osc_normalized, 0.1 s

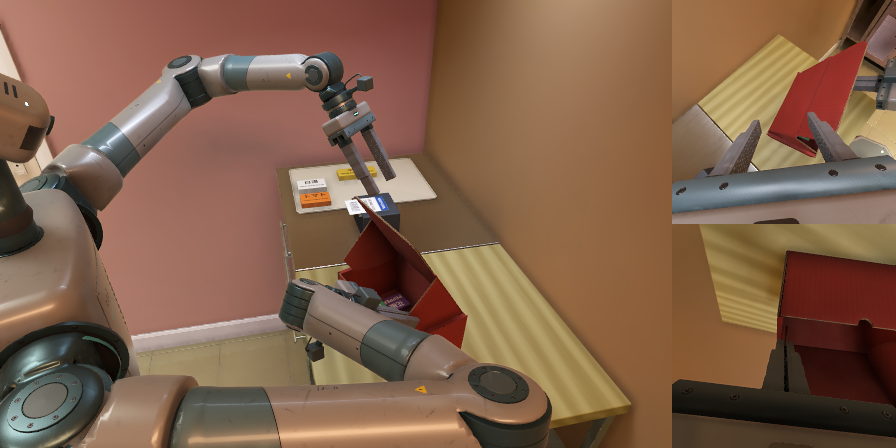R 609 -112 1092, 83 -2 -55, 3 100 1, 2. L 686 116 1269, 26 -50 -83, -85 -53 5, 76. Base. Camera 195 -593 1745, 39 73 -56, 88 -48 -2

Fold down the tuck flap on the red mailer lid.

[0.000, 0.000, 0.000, 0.000, 0.000, 0.000, 0.99, 0.010, -0.099, -0.003, 0.018, -0.003, -0.111, -0.19, 0.000, 0.000, 0.000]
